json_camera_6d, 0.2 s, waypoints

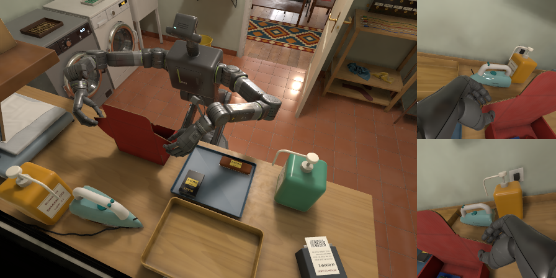R -461 -82 954, 70 66 27, -43 69 -58, 20, tips 15 29 124, 21 64 126, 4 64 125, -12 65 122, -28 67 109. L -154 16 889, -78 20 59, 27 -75 61, 20, tips 15 -29 124, 21 -64 125, 4 -64 125, -12 -65 122, -28 -67 110. Base. Camera 897, 3 -63 -77
{"right": {"position": [-0.461, -0.082, 0.954], "rotation": [0.569, -0.297, -0.767, -0.425, 0.691, -0.584], "gripper": 0.020, "thumb": [0.015, 0.029, 0.124], "index": [0.021, 0.064, 0.126], "middle": [0.004, 0.064, 0.125], "ring": [-0.012, 0.065, 0.122], "little": [-0.028, 0.067, 0.109]}, "left": {"position": [-0.154, 0.016, 0.889], "rotation": [-0.560, -0.636, -0.531, 0.272, -0.747, 0.607], "gripper": 0.020, "thumb": [0.015, -0.029, 0.124], "index": [0.021, -0.064, 0.125], "middle": [0.004, -0.064, 0.125], "ring": [-0.012, -0.065, 0.122], "little": [-0.028, -0.067, 0.110]}, "base": [0.000, 0.000, 0.000]}

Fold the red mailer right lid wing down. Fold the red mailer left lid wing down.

{"right": {"position": [-0.460, -0.082, 0.954], "rotation": [0.570, -0.298, -0.766, -0.424, 0.692, -0.584], "gripper": 0.020, "thumb": [0.015, 0.029, 0.125], "index": [0.021, 0.064, 0.126], "middle": [0.004, 0.064, 0.125], "ring": [-0.012, 0.065, 0.122], "little": [-0.028, 0.066, 0.109]}, "left": {"position": [-0.157, 0.016, 0.890], "rotation": [-0.561, -0.635, -0.531, 0.270, -0.747, 0.608], "gripper": 0.020, "thumb": [0.015, -0.029, 0.124], "index": [0.021, -0.064, 0.126], "middle": [0.004, -0.064, 0.125], "ring": [-0.012, -0.065, 0.122], "little": [-0.028, -0.067, 0.110]}, "base": [0.000, 0.000, 0.000]}
